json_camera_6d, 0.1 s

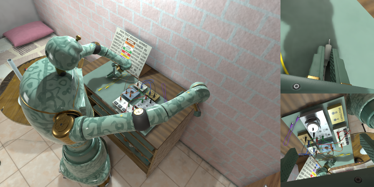R 192 68 962, -33 35 88, -73 49 -47, 110. L -277 -151 1543, -81 43 41, -10 -77 63, 12. Base. Camera 1948, 7 -63 -77
{"right": {"position": [0.192, 0.068, 0.962], "rotation": [0.594, 0.799, -0.093, -0.732, 0.488, -0.475], "gripper": 0.110}, "left": {"position": [-0.277, -0.151, 1.543], "rotation": [-0.583, -0.465, -0.666, -0.097, -0.774, 0.625], "gripper": 0.012}, "base": [0.000, 0.000, 0.000]}

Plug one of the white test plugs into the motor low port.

{"right": {"position": [0.192, 0.067, 0.962], "rotation": [0.594, 0.799, -0.093, -0.732, 0.488, -0.475], "gripper": 0.110}, "left": {"position": [-0.277, -0.151, 1.544], "rotation": [-0.584, -0.463, -0.667, -0.097, -0.776, 0.624], "gripper": 0.000}, "base": [0.000, 0.000, 0.000]}
